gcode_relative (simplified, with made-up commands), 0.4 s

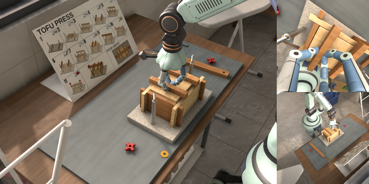R 351 53 148, -1 -1 -100, 0 -100 1, 10, tips 0 -19 146, 5 8 142, -5 8 142. Base. Camera -28 767 848, 43 -60 -68, -81 -59 1

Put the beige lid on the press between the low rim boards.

G91 G1 X0.1 Y0.0 Z-7.9 A0.0 B0.0 C0.0 S7.0
